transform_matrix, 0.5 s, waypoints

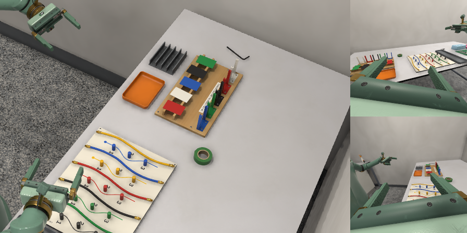R 315 -371 286, 59 80 -9, 81 -58 8, 110. L 490 181 222, 40 -91 -8, -89 -37 -26, 110. Camera 122 -1245 1583, 33 55 -76, 91 -39 11
right matrix: -0.012 0.808 0.589 0.315 0.119 -0.583 0.804 -0.371 0.993 0.079 -0.089 0.286; gripper: 0.110
left matrix: -0.209 -0.893 0.399 0.490 -0.173 -0.368 -0.913 0.181 0.962 -0.260 -0.077 0.222; gripper: 0.110

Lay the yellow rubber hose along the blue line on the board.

right matrix: -0.004 0.808 0.589 0.317 0.119 -0.584 0.803 -0.371 0.993 0.073 -0.094 0.302
left matrix: -0.201 -0.894 0.400 0.492 -0.172 -0.369 -0.913 0.181 0.964 -0.252 -0.080 0.236
